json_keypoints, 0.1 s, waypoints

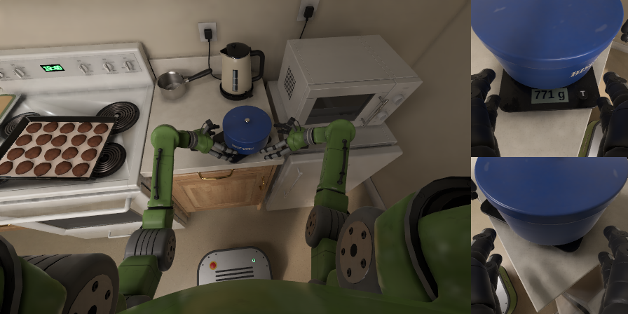R 537 -204 63, 42 64 -64, 84 -55 0, 126, tips 19 -73 147, 18 74 147, -18 74 147, -18 -73 147. L 551 -5 63, 33 -69 -64, -91 -42 -1, 126, tips 18 74 147, 18 -74 147, -18 -74 147, -18 73 147. Camera 100 -8 690, 51 -5 -86, -10 -99 0
{"right": {"points": [486.8, -281.3, 139.6, 476.4, -164.1, 62.9, 598.5, -244.3, 62.9], "thumb": [18.7, -72.7, 147.4], "index": [18.4, 73.9, 146.6], "middle": [-18.4, 73.5, 146.9], "ring": [-18.4, -73.3, 147.0]}, "left": {"points": [511.8, 77.7, 140.7, 484.9, -36.2, 63.0, 617.3, 25.5, 63.8], "thumb": [18.1, 73.6, 147.1], "index": [18.4, -73.8, 146.6], "middle": [-18.4, -73.8, 146.8], "ring": [-18.4, 73.3, 147.0]}}

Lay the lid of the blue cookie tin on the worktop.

{"right": {"points": [487.7, -281.0, 139.8, 476.5, -164.3, 62.3, 599.2, -243.6, 63.0], "thumb": [18.7, -74.6, 147.1], "index": [18.4, 73.7, 146.7], "middle": [-18.4, 73.6, 146.9], "ring": [-18.4, -74.3, 146.6]}, "left": {"points": [512.7, 77.5, 140.7, 485.4, -36.3, 62.9, 617.7, 25.7, 63.1], "thumb": [18.1, 74.8, 147.0], "index": [18.4, -73.5, 146.7], "middle": [-18.4, -73.5, 146.8], "ring": [-18.4, 73.2, 146.9]}}
